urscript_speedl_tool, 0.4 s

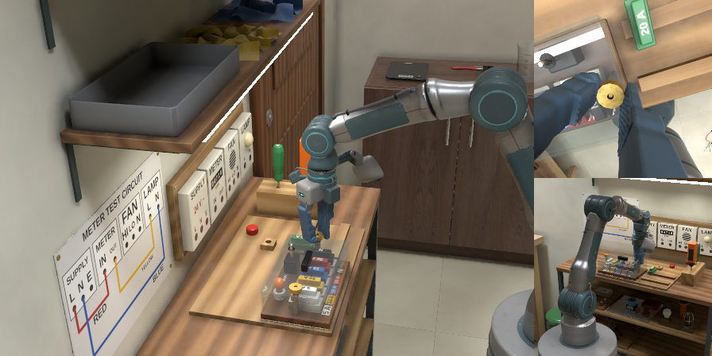R 97 883 1437, 0 100 0, 78 0 63, 26. Base. Camera 984, -2 45 89, 100 4 0

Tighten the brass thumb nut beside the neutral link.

speedl(in_tool([-0.024, -0.013, 0.001, 0.01, 0.01, 2.11]), a=5)
rq_move(198)
set_base([0.000, 0.000, 0.000])
